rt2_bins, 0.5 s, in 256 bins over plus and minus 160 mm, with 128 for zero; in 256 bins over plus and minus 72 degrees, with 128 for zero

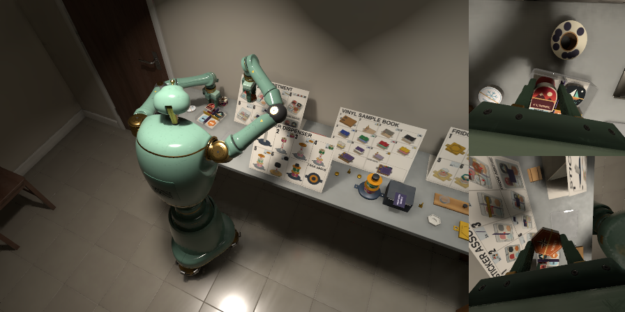R 459 -234 333, 1 1 -100, -100 -1 -1, 51. L 596 109 53, 1 2 -100, -21 -98 -2, 44. Base. Camera -712 -774 1455, 54 32 -78, 42 -90 -7

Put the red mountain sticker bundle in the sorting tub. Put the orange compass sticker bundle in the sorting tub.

0 128 128 128 128 128 128 158 128 127 119 128 128 128 176 128 128 128
